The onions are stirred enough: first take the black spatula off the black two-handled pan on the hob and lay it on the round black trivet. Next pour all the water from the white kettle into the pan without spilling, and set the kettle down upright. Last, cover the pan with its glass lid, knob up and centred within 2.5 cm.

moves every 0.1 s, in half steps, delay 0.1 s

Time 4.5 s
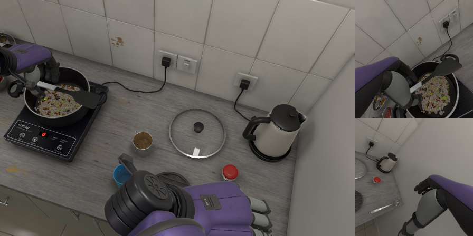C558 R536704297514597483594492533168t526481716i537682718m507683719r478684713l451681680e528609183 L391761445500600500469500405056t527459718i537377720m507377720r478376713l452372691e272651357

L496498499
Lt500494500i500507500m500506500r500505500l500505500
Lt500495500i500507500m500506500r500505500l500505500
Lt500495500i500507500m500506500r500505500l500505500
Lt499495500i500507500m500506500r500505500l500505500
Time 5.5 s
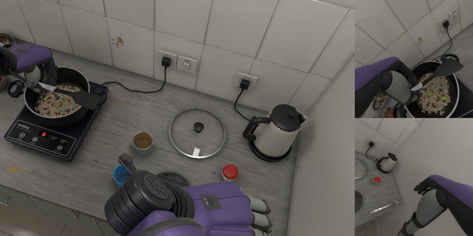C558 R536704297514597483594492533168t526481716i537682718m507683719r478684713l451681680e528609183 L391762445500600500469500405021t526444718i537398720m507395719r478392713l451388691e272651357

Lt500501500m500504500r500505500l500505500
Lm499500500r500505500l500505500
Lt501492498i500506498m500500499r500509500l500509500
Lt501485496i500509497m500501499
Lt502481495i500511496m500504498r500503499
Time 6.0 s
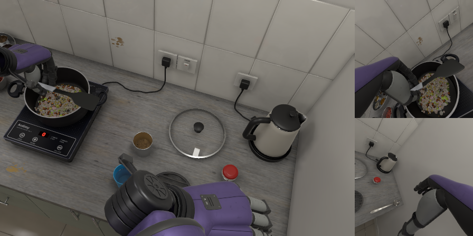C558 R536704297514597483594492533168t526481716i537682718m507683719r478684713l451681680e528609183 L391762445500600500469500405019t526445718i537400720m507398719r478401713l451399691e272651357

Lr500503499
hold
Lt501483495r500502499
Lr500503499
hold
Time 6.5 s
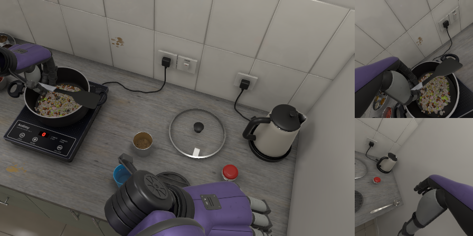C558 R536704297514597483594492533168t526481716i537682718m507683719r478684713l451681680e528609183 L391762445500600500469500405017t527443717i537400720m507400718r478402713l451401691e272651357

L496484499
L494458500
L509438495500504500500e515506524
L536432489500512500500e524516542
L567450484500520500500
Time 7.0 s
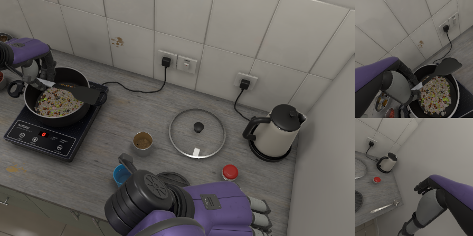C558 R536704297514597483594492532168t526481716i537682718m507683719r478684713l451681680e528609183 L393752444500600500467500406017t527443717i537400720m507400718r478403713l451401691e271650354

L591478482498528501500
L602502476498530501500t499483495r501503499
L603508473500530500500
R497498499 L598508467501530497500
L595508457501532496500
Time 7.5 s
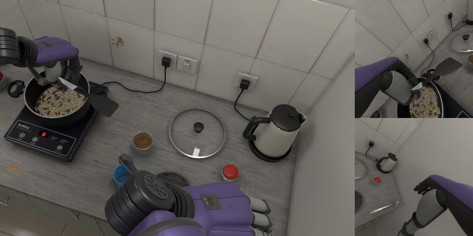C558 R537704297514597483594492533168t526481716i537682718m507683719r478684713l451681680e528609183 L418749439498600500444498417017t527443717i537400720m507400718r478402713l451401691e280655368

L592512448501532496500
L588512443501530496500e561562574
L584512438500530494500
L582510434500530494500
L582510432501530496500
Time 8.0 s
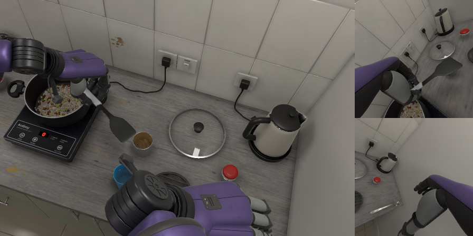C558 R537704297514597483594492533168t526481716i537682718m507683719r478684713l451681680e528609183 L443752424498600500423499437017t527443717i537400720m507400718r478402713l451401691e291666383

L582512432499528496500
L580514433499528496500
L580514433499530496500
L579512431499530496500
L580514433499528496500
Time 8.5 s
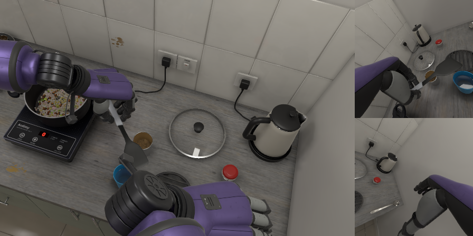C558 R536704297515597483594492533168t526481716i537682718m507683719r478684713l451681680e528609183 L465756406498600501408499460017t527443717i537400720m507400718r478402713l451401691e307679397

L578520434499524496500
L575526432499522496500
L573532431499520496500
L570538434499516496500e603580527
L568544435499512496500e603572520
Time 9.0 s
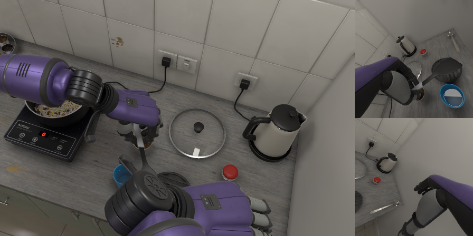C558 R537704297515597483594492533168t526481716i537682718m507683719r478684713l451681680e528609183 L487764388498600500402498481017t527443717i537400720m507400718r478402713l451401691e331699407

L566546436500510494500
L564550435501510496500t498484496
L562554437499510496500
L554556444499508496500
L540556458501506496500
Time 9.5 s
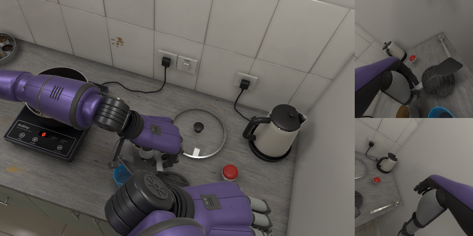C558 R537704297514597483594492533168t526481716i537682718m507683719r478684713l451681680e528609183 L505778371498600500400498491017t526443718i537400720m507400718r478402713l451401691e354716410

L522550473
L509542488
L501538496499500496500
L497538499
L496528501
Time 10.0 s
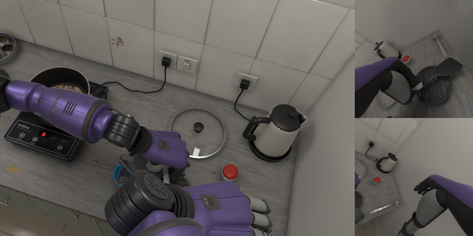C558 R536704297514597483594492533168t526481716i537682718m507683719r478684713l451681680e528609183 L510791366499600500400499493017t526443718i537400720m507400718r478402713l451401691e362724409

L496510501
hold
hold
hold
Lt499491498i499505499m500501500r500502499
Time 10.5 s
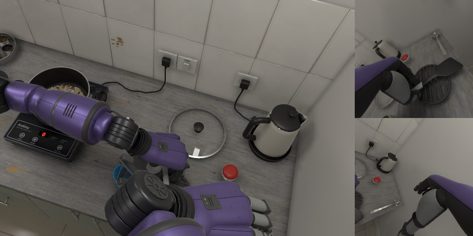C558 R537704297514597483594492533168t526481716i537682718m507683719r478684713l451681680e528609183 L510793366500600500400500493017t526444718i537400719m507400718r478402713l451401691e360725408

L497500499t499500500i500500501m500501500r500501500
Lt500501500i500499500m500498500r500498500l500498500
Lt500502500i500497500m500497500r500497500l500497500
Lt500503500i500495500m500495500r500495500l500495500
Lt500507499i500487500m500491500r500488500l500488500
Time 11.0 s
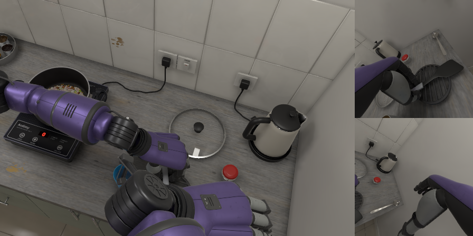C558 R536704297514597483594492533168t526481716i537682718m507683719r478684713l451681680e528609183 L510793366500600500400500493022t526446718i537399720m507397718r478400713l451399691e360725408

Lt500515500i500484500m500484501r500482500l501484500
Lt500515499i500481499r500483500l501486500
Lt500504500i500482499m500492501l500488500
Li499487499
Lt500495500i499495500m500498500
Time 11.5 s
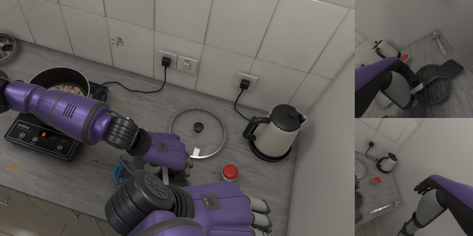C558 R537704297514597483594492533168t526481716i537682718m507683719r478684713l451681680e528609183 L510794366500600500400500493057t526460717i537374718m507381719r478379713l452378691e360725408

Lt500494500m501500500
Lt501489498i500506500m500502499
Lt501484497i500509500m500504499
Lt501486497i500508500
Lt500493499
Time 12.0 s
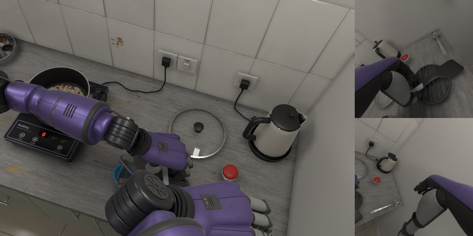C558 R537704297514597483594492533168t526481716i537682718m507683719r478684713l451681680e528609183 L510794366499600500400499493038t527445715i536378718m507383718r478379713l452376691e361726408

L498494501t499514503i501501501m500496501
L498472501502502499500
L500444500503504501500
L507424502506510506500
L512424504512518510500e578490504
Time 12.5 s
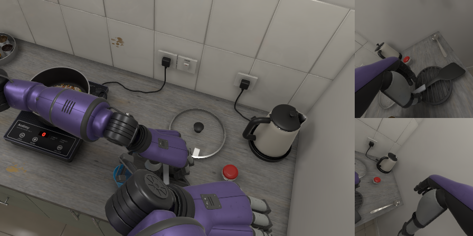C558 R536704297514597483594492533168t526481716i537682718m507683719r478684713l451681680e528609183 L510786367499600501400499495050t526456718i537380719m507380719r478379713l452376691e361724409

L517440507518524515500e592490503
L519456506519528517500
L519464506518528515500
L519464506520528514500
L517464505520526514500
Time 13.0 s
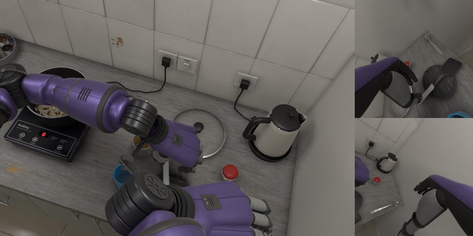C558 R537704297514597483594492533168t526481716i537682718m507683719r478684713l451681680e528609183 L515772370489598519403485518050t526456718i537380719m507380719r478379713l452376691e378719410

L517466505519524512500
L512474504514520510500
L507482502511516507500
L503488501
L499494498502502499500
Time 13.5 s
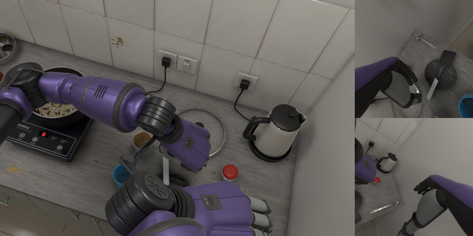C558 R537704297514597483594492533168t526481716i537682718m507683719r478684713l451681680e528609183 L518766373484592535410472534050t526456718i537380719m507380719r478379713l452376691e393715408

hold
hold
Lt501500500i500499500
Lt526490500i501482502m500491503r500499500
Lt568459487i503437496m500458507r499479503l498492500
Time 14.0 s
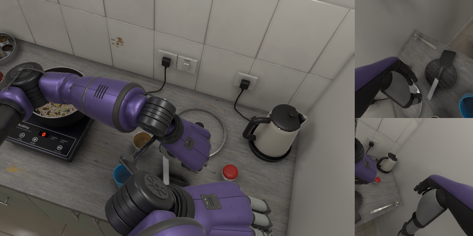C558 R537704297514597483594492533168t526481716i537682718m507683719r478684713l451681680e528609183 L518765373484592535410472534051t527456718i537379720m507380719r478379713l452376691e394715408

Lt586425460i506403475m500400493r496444501l490468496
Lt559402433i508399452m501381468r493395476l483438482
Lt500401424i506438460m501409457r493398457l483428465
Lt477437451i503474478m501464475r496436461l490447465
Lt484476481i501494493m500486486r499485488l498483487
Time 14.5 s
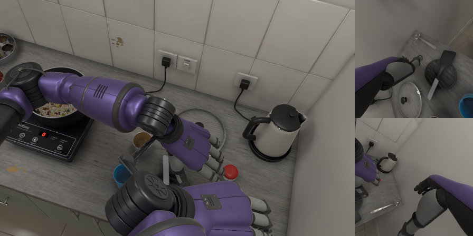C558 R537704297514597483594492533168t526481716i537682718m507683719r478684713l451681680e528609183 L518765373485593535410472534057t613332639i546255676m507243690r470260684l432301665e393715408

Lt496497499i499510507m500500499r500504504l500497497
Lt505504503i497550524m500531518r502522516l501507506
Lt507507506i495582517m501572523r504557522l505530515
Lt507509507i496579497m501594507r506586509l509562514
Lt508507503i498546490m501566492r504576491l510573498
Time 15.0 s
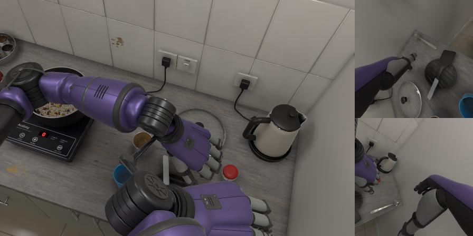C558 R537704297514597483594492533168t526481716i537682718m507683719r478684713l451681680e528609183 L518765373484592535410472534000t607326636i542324696m508296708r473299700l436314670e394715408

Li499519495m500535491r502542487l506547490
Lt503503501i500510497m500514496l503519492
Lm500509496r501506497l501507496
L499498498l501505496
L503500501506506504500
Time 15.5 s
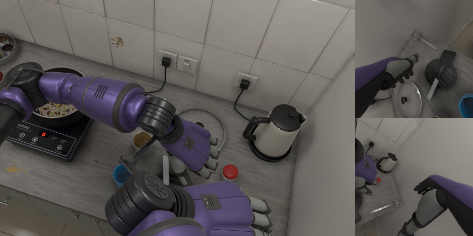C558 R537704297514597483594492533168t526481716i537682718m507683719r478684713l451681680e528609183 L518765373484592535410472534000t613333639i541359684m509352695r477361687l444378662e394715408

L508504504512514509500r500501499
L512506504515522512500
L517506505517526513500
L515504505520528514500
L515502507520528514500
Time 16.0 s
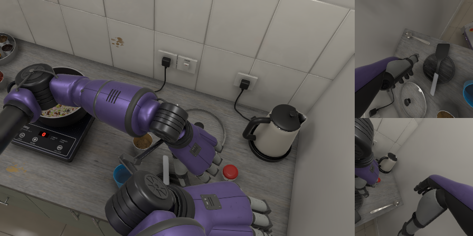C558 R537704297514597483594492533168t526481716i537682718m507683719r478684713l451681680e528609183 L521767375483586549421458545000t613333639i541359684m509353694r477363685l445380660e402714407

L518498508519528512500
L521500511519526512500
L525500516517526513500
L528500520518526515500
L535496526518528515500
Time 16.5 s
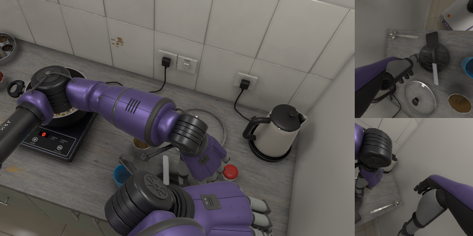C558 R537704297514597483594492533168t526481716i537682718m507683719r478684713l451681680e528609183 L528767381486573567442439554000t613333639i541359684m509353694r477363685l445380660e415711403

L541494530517528513500
L545492537519526512500e557480475
L548492540520526514500
L552492543518528515500
L552492543517528513500
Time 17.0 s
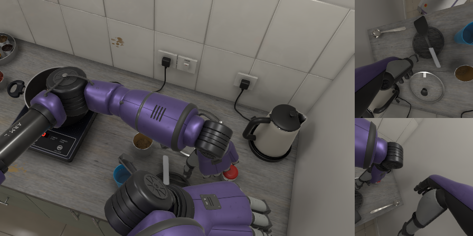C558 R536704297514597483594492533168t526481716i537682718m507683719r478684713l451681680e528609183 L541765392495557582468421553000t613333639i541359684m509353694r477363685l445380660e429705397

L552492545517528513500
L550492544519528512500
L549492542519528512500
L547494541517528513500
L543492536518528515500
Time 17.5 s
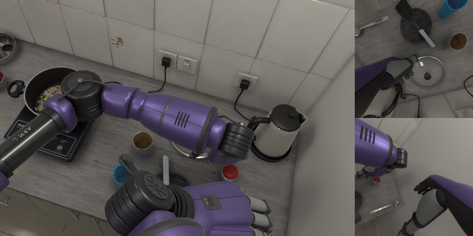C558 R537704297514597483594492533168t526481716i537682718m507683719r478684713l451681680e528609183 L557763405508543590494410543000t613333639i541359684m509353694r477363685l445380660e441701390

L537492531521526516500
L530494523521524516500
L525494516521524518500
L520494514522522520500e542494464
L517494511520520520500
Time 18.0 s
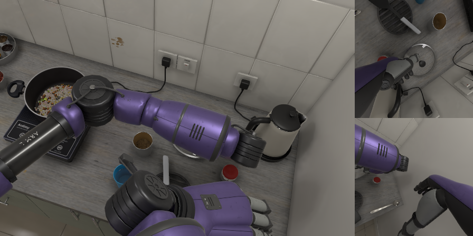C558 R537704297514597483594492533168t526481716i537682718m507683719r478684713l451681680e528609183 L567761413522528593520405523000t613333639i541359684m509353694r477363685l445380660e449698384

L513494508520518520500
L513494506520518520500
L510494505521518522500
L509494507523518522500
L510496505522516520500
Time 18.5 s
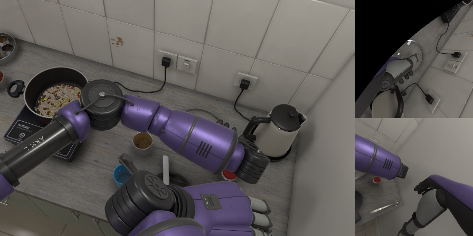C558 R537704297514597483594492533168t526481716i537682718m507683719r478684713l451681680e528610183 L572758416535514593543410498000t613333639i541359684m509353694r477363685l445380660e455695378

L510496505520516520500
L510494505521516522500
L508492505521516522500
L508494505521516522500
L507494508521516522500
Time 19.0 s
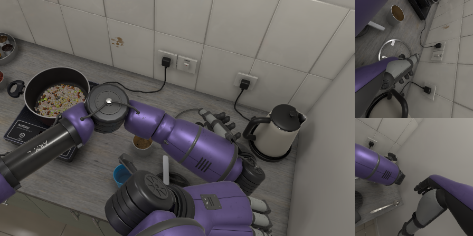C558 R537704297514597483594492533168t526481716i537682718m507683719r478684713l451681680e528610183 L577757418548503588558424471000t613333639i541359684m509353694r477363685l445380660e459694375

L507494508523516522500
L509492507523516522500
L509492507521516522500e523504475
L509492507521516522500e518502479
L511490507521516522500
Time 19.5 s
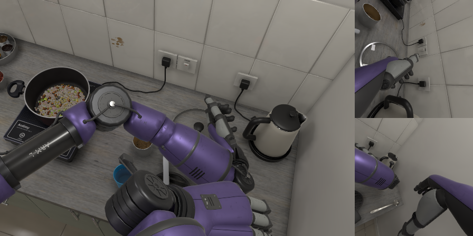C558 R537704297514597483594492533168t526481716i537682718m507683719r478684713l451681680e528609183 L581755421562497578566448446000t613333639i541359684m509353694r477363685l445380660e460692374

L509496507519516523500
L510492509521516522500
L510494509521516522500
L511496507521516522500
L515502505521514522500e506540494
